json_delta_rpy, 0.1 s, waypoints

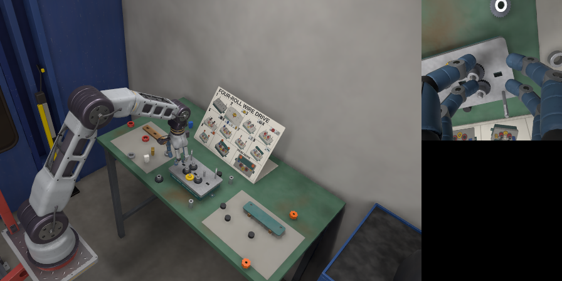R 866 -36 121, 1 0 -100, 27 96 0, 35, tips 19 -26 147, 18 25 147, -18 25 147, -18 -25 147. Base. Camera 125 -819 1156, 59 48 -65, 69 -72 9

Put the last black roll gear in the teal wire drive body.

{"arm": {"position": {"x": -45.8, "y": 26.9, "z": -48.8}, "rotation": {"roll": 0.1, "pitch": 0.0, "yaw": -0.4}, "thumb": {"thumb_x": 0.0, "thumb_y": -0.1, "thumb_z": 0.0}, "index": {"index_x": 0.0, "index_y": 0.1, "index_z": -0.1}, "middle": {"middle_x": 0.0, "middle_y": 0.6, "middle_z": -0.1}, "ring": {"ring_x": 0.0, "ring_y": 0.4, "ring_z": -0.1}}, "base": {"forward": -0.6, "left": 0.0, "turn_left": 0.0}}
